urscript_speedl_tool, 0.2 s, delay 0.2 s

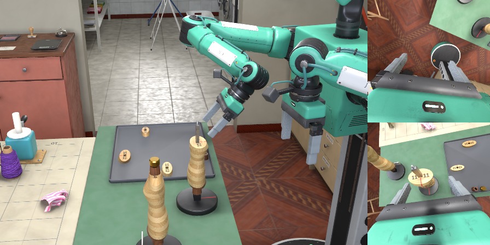R 77 616 1245, -64 77 -7, -11 0 99, 100. L 257 488 878, 0 100 0, -26 0 97, 110. Base. Camera 1714, 0 44 90, 100 1 0

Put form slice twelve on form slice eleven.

speedl(in_tool([0.084, 0.218, 0.118, 0.00, 0.02, 0.01]), a=5) # right
rq_move(23) # right
speedl(in_tool([0.000, 0.000, 0.000, 0.00, 0.00, 0.00]), a=5) # left
rq_move(0) # left
set_base([0.000, 0.000, 0.00])
